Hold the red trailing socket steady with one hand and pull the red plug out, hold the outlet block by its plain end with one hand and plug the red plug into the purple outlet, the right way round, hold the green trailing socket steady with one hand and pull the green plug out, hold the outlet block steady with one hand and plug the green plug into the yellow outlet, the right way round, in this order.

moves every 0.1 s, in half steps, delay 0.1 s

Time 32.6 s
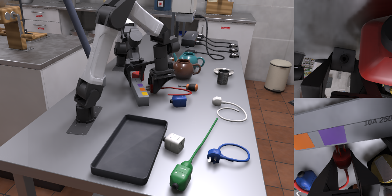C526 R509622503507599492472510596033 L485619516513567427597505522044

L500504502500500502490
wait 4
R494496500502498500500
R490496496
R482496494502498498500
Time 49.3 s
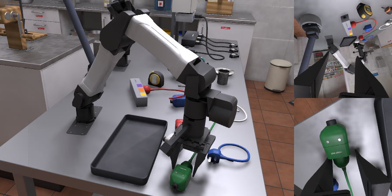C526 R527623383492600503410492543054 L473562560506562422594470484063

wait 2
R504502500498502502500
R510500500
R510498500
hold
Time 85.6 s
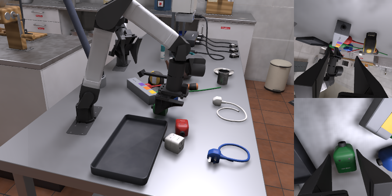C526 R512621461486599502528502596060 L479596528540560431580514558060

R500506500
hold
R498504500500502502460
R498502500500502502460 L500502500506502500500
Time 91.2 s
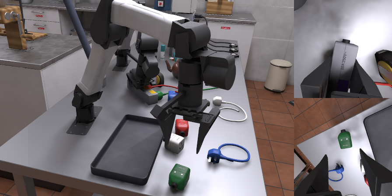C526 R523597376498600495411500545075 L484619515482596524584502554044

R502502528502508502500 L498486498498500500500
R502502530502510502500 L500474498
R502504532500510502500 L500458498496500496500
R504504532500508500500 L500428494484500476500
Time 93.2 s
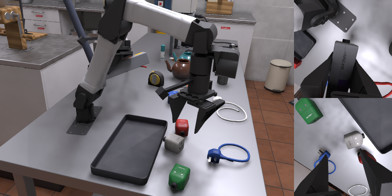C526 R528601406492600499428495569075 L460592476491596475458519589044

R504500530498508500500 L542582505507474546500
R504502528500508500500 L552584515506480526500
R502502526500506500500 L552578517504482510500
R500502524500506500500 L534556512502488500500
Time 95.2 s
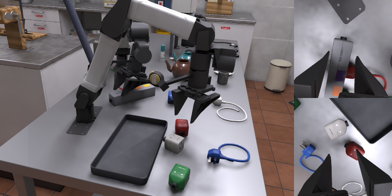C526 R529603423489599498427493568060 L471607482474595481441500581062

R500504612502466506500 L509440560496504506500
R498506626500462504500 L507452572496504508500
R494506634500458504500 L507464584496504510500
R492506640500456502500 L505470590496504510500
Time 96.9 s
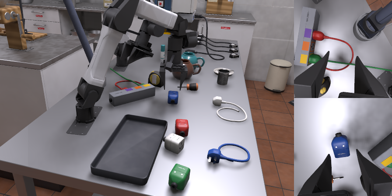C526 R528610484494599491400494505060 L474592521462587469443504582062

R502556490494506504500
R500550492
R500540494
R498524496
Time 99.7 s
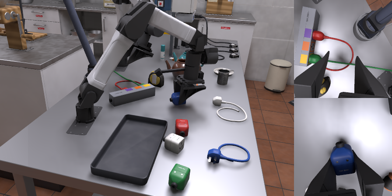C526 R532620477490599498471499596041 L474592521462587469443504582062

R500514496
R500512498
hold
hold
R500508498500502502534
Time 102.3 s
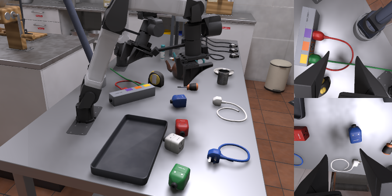C526 R533593465505600501478500598075 L474592521462587469443504582062

hold
hold
hold
hold
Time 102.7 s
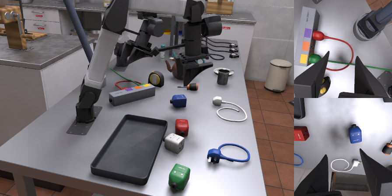C526 R533593465505600501478500598075 L474592521462587469443504582062

done
